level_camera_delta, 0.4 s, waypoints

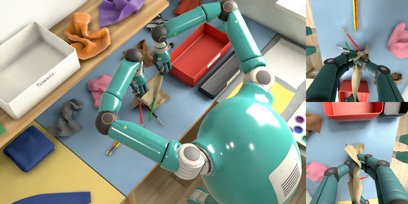R -13 1429 1167, 2 100 -3, 75 -3 -66, 0, tips 0 -5 143, 12 6 145, -12 6 145. L -120 1428 1047, 2 100 -1, -76 2 65, 0, tips 0 5 143, 12 -8 145, -12 -8 145. Base. Camera 1614, -3 82 57, 100 4 0

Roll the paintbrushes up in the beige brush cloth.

R483522515500500501500t500509495i500491496m500491496 L483523515500500500501t500490496i500509496m500510496 B500500500
